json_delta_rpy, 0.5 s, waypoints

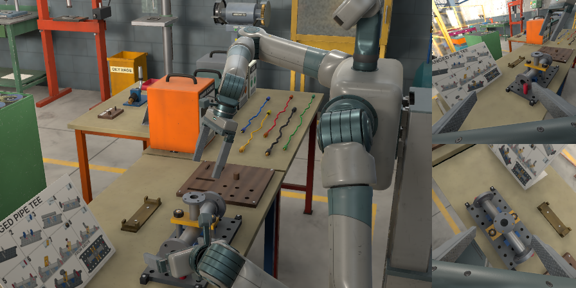R 501 -18 275, 25 25 -94, 70 -71 0, 128. L 428 424 261, 65 -65 -41, -71 -71 0, 128. Base. Camera -8 1430 986, 29 -88 -38, -95 -31 -1

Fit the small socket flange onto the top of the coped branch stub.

{"right": {"position": {"x": -1.1, "y": -1.0, "z": 2.8}, "rotation": {"roll": 0.1, "pitch": 0.3, "yaw": -0.9}}, "left": {"position": {"x": 0.4, "y": 0.1, "z": -0.1}, "rotation": {"roll": 0.1, "pitch": 0.0, "yaw": 0.0}}, "base": {"forward": 0.0, "left": -0.2, "turn_left": 0.0}}
